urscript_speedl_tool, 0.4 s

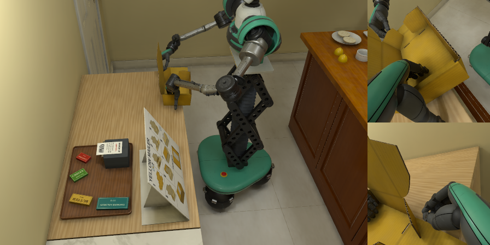R -109 1193 1850, 17 53 -83, -97 -7 -24, 0, tips 15 46 123, 21 54 126, 3 50 125, -13 51 122, -27 53 109. L -39 1226 1562, -1 100 -6, 1 -6 -100, 96, tips 15 12 123, 21 -104 125, 4 -107 125, -13 -107 121, -28 -104 102. Base. Camera 2126, 0 66 75, 100 0 0

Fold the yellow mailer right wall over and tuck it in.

speedl(in_tool([0.047, -0.042, 0.057, -0.14, -0.32, 0.14]), a=5) # right
rq_move(255) # right
set_thumb([0.000, 0.000, 0.000]) # right
set_index([0.000, 0.000, 0.000]) # right
set_middle([0.000, 0.000, 0.000]) # right
set_ring([0.000, 0.000, 0.000]) # right
set_little([0.000, 0.000, 0.000]) # right
speedl(in_tool([0.000, 0.000, 0.000, 0.00, 0.00, 0.00]), a=5) # left
rq_move(0) # left
set_thumb([0.000, 0.000, 0.000]) # left
set_index([0.000, 0.000, 0.000]) # left
set_middle([0.000, 0.004, -0.001]) # left
set_ring([0.000, 0.000, 0.000]) # left
set_little([0.000, 0.000, 0.000]) # left
set_base([0.000, 0.000, 0.000])
